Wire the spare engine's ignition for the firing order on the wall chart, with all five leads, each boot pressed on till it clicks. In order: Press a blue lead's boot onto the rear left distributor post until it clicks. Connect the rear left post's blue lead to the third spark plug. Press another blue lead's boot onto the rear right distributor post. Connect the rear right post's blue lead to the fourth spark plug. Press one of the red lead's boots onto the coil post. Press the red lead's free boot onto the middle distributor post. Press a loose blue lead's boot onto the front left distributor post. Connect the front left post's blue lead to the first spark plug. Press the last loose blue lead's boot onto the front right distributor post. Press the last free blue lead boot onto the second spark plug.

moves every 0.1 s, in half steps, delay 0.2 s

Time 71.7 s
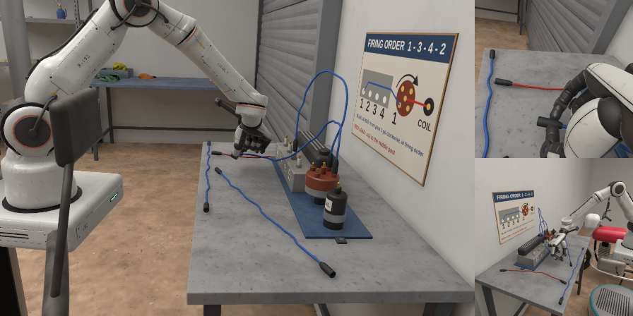C519 R508603554475594522549493587001t525550654i527580657m509564588r486562578l468560571e440486473

R531442460488490453500t503520490i504481488
R534448456488490453500t502520490
R536454455488492453500t502518491i500483490
R537462457488492453500t503519491
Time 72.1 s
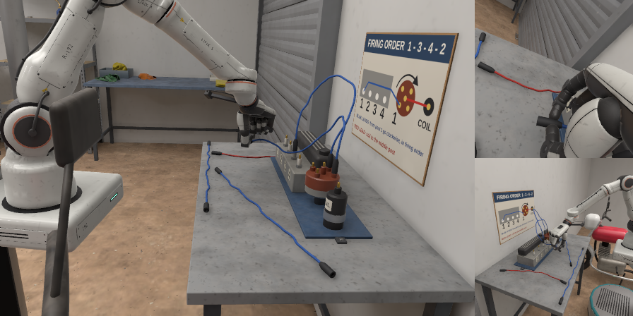C519 R517590546508599513538485591000t525550654i527579656m509564589r485561579l469559572e427476467

R533470459487492458500t502520490i499482489
R531474460489492461500t505520490i491486492
R530478462490494463500t507515492i493489494m500500499r500501499l500501499
R529482465489494468500t507512494i494491495
